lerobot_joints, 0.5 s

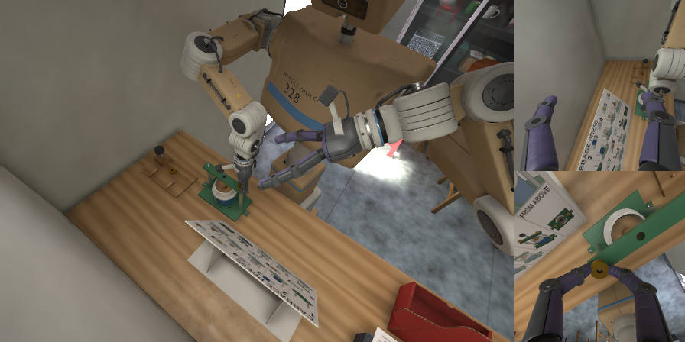R joints 97 -6 -111 93 -69 6 -51, 319 -34 182, -1 -1 -100, -49 -87 1, 22, tips 0 -19 146, 0 20 146. L joints 104 45 -48 124 -82 6 -158, 407 130 559, 54 -61 -58, -83 -49 -26, 126, tips 0 75 146, 0 -74 147. Torso joints 673. Base. Camera 648 287 902, -46 -37 -81, -71 69 9
{"right_j1.pos": 96.7, "right_j2.pos": -6.5, "right_j3.pos": -110.8, "right_j4.pos": 93.4, "right_j5.pos": -68.6, "right_j6.pos": 5.7, "right_j7.pos": -51.0, "right_grip.pos": 17, "right_thumb_x.pos": 0.0, "right_thumb_y.pos": -18.9, "right_thumb_z.pos": 145.6, "right_index_x.pos": 0.0, "right_index_y.pos": 19.6, "right_index_z.pos": 145.9, "left_j1.pos": 104.2, "left_j2.pos": 44.5, "left_j3.pos": -47.6, "left_j4.pos": 124.4, "left_j5.pos": -82.5, "left_j6.pos": 5.8, "left_j7.pos": -158.3, "left_grip.pos": 100, "left_thumb_x.pos": 0.0, "left_thumb_y.pos": 74.6, "left_thumb_z.pos": 146.0, "left_index_x.pos": 0.0, "left_index_y.pos": -74.1, "left_index_z.pos": 146.5, "t1.pos": 673.4, "forward.pos": 0.0, "left.pos": 0.0, "turn_left.pos": 0.0}

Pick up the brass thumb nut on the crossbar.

{"right_j1.pos": 96.0, "right_j2.pos": -6.3, "right_j3.pos": -109.7, "right_j4.pos": 93.2, "right_j5.pos": -70.0, "right_j6.pos": 5.0, "right_j7.pos": 14.8, "right_grip.pos": 6, "right_thumb_x.pos": 0.0, "right_thumb_y.pos": -4.4, "right_thumb_z.pos": 140.1, "right_index_x.pos": 0.0, "right_index_y.pos": -0.8, "right_index_z.pos": 137.5, "left_j1.pos": 104.4, "left_j2.pos": 44.5, "left_j3.pos": -47.5, "left_j4.pos": 124.3, "left_j5.pos": -82.6, "left_j6.pos": 5.9, "left_j7.pos": -158.3, "left_grip.pos": 100, "left_thumb_x.pos": 0.0, "left_thumb_y.pos": 74.6, "left_thumb_z.pos": 146.0, "left_index_x.pos": 0.0, "left_index_y.pos": -74.1, "left_index_z.pos": 146.5, "t1.pos": 672.4, "forward.pos": 0.1, "left.pos": -0.1, "turn_left.pos": 0.0}
